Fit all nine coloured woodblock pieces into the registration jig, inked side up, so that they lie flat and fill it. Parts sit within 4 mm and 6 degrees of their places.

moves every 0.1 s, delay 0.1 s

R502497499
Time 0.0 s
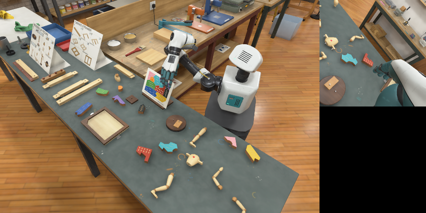C545 R520678477500600500463500407096t515488623i521606624m504606625r487607622l472604602e525680562

R502496499e496502498
R502492500e496499498
R502487500e495494499
R503481500e495488500
R503477500e495482500
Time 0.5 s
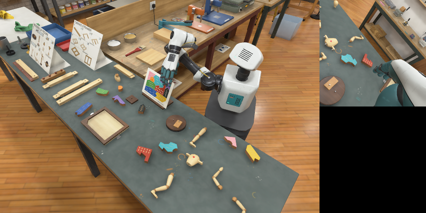C545 R520675477500600500463500407096t515488623i521606624m504606625r487607622l472604602e525677563

R503473500e499475503
R502469499500500501500e507466507
R502466499e516457510
R502469498e508465506
R503472498e501472503
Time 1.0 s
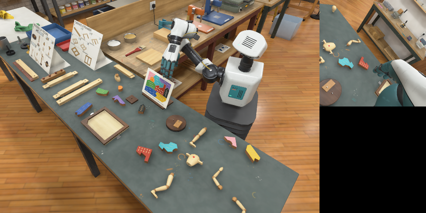C545 R520662478499600500463499407096t515488623i521606624m504606625r487607622l472604602e530660567

R501474498e495478501
R501474498e497476501
R501474497e497476501
R502473498e498475501
R502473498e497476501
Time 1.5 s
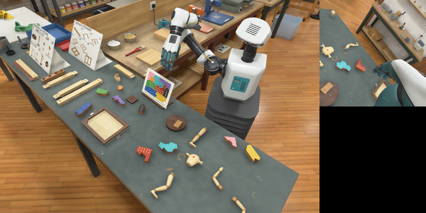C545 R520649478500600500463499407096t515488623i521606624m504606625r487607622l472604602e532644569

R502473497e497476501
R501474497e497476500
R501474497e497476500
R501474497e497477500
R501474497e496477500
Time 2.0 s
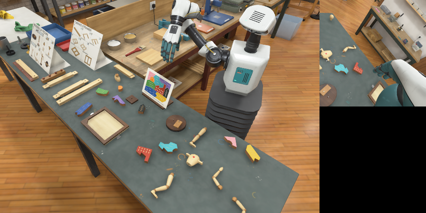C545 R520637478500600500463499407096t515488623i521606624m504606625r487607622l472604602e534629571

R501475497e494479499
R501476497e493481499
R501475497e496479499
R502476497e494481499
R502475497e494480499
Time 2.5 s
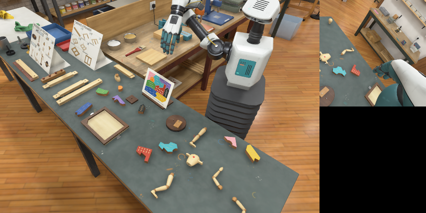C545 R520626477500600500463499407096t515488623i521606624m504606625r487607622l472604602e534616571

R502475497e494479499
R501475497e494480498
R501477497e491484497
R501481497500500499500e484492495
R501485497e481499494
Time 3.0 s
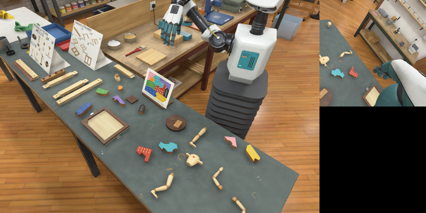C545 R520615477500600500463499407096t515488623i521606624m504606625r487607622l472604602e534604572

R501490497e485501495
Re493501497
hold
hold
hold
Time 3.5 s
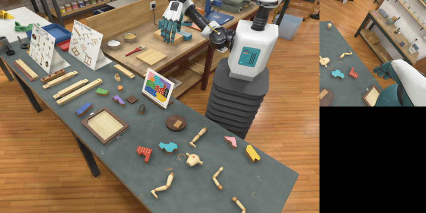C545 R520612477501600500463500407096t515488623i521606624m504606625r487607622l472604602e530603570

hold
R501497497
B499501503
R501497497 B496502511
B492504521
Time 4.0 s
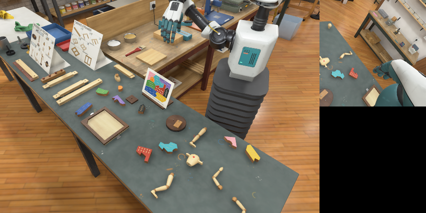C545 R520612477500600499464500407096t515488623i521606624m504606625r487607622l472604602e530603570

B487506532
B483508542
B479510552
B476511560
B474512567
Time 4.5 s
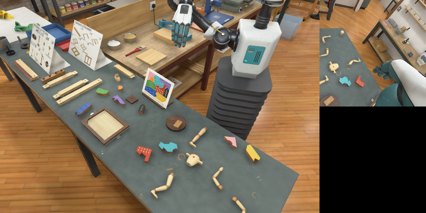C545 R532612467500600500478500402096t515488623i521606624m504606625r487607622l472604602e529602563

B472512571
B470513575
B469514577
B469514578
B469513578
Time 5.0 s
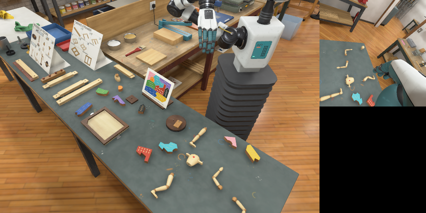C545 R558612455501600500506500400096t515488623i521606624m504606625r487607622l472604602e528602546

B470513576
B471513573
B473512567
B476511561
B480509552
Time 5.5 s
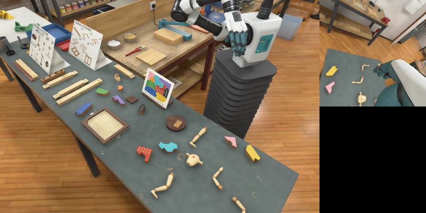C545 R585612451501600500533500406096t515488623i521606624m504606625r487607622l472604602e531603530

B483508544
B487507533
B491505523
B495502512
hold
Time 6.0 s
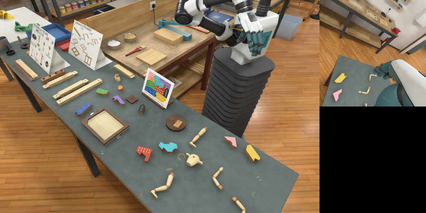C545 R598612452501600500545500411096t515488623i521606624m504606625r487607622l472604602e535602522

hold
hold
hold
R503497501500500501500
hold
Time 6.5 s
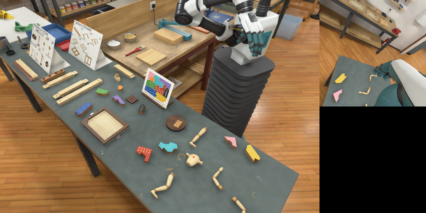C545 R598612451501600500546500411096t515488623i521606624m504606625r487607622l472604602e535602521

hold
R503498499
hold
hold
hold
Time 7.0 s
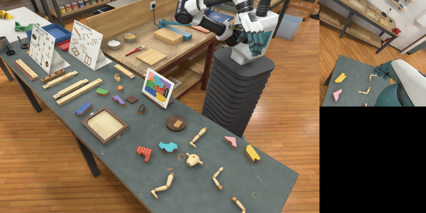C545 R598612451500600500546500411096t515488623i521606624m504606625r487607622l472604602e535602522

hold
Ri501500500r500492501l500499501
Ri502500500m501500500r500462496l502480507
Rm502500500r502438471l505448498
Ri502500500m502500500r502448450l507438471
Rr503476452l505461452
Rl502488464
